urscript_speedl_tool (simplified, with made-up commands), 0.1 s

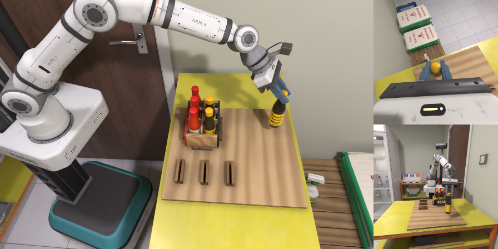R 256 568 566, 60 76 -25, -37 -1 -93, 24. Base. Camera 1600, -6 77 64, 100 7 0

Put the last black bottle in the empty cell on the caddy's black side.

speedl(in_tool([-0.105, 0.011, -0.193, 0.00, 0.00, 0.00]), a=5)
rq_move(254)
set_base([0.000, 0.000, 0.00])
